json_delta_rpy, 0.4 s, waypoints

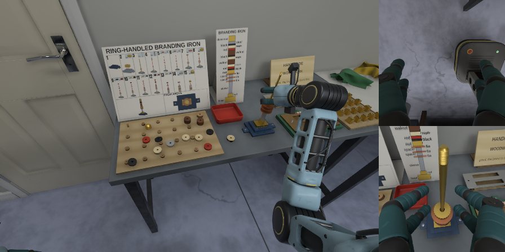R 572 -407 948, 83 -10 -55, -11 -99 1, 39, tips 19 -27 131, 19 28 131, -19 28 131, -19 -28 131. L 251 370 788, 0 0 -100, 0 -100 0, 112, tips 19 66 131, 19 -66 131, -19 -66 131, -19 66 131. Base. Head -12 45. Camera 131 -16 1302, 69 -15 -71, -21 -98 0

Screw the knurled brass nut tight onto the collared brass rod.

{"right": {"position": {"x": -1.3, "y": 4.2, "z": 1.4}, "rotation": {"roll": 0.5, "pitch": -1.0, "yaw": 59.0}, "index": {"index_x": 0.0, "index_y": 0.4, "index_z": 0.0}, "middle": {"middle_x": 0.0, "middle_y": -0.9, "middle_z": 0.2}, "ring": {"ring_x": 0.0, "ring_y": 0.1, "ring_z": 0.0}}, "left": {"position": {"x": 0.2, "y": -0.4, "z": 0.2}, "rotation": {"roll": 0.1, "pitch": 0.0, "yaw": 0.0}}, "base": {"forward": 0.0, "left": 0.1, "turn_left": 0.0}}
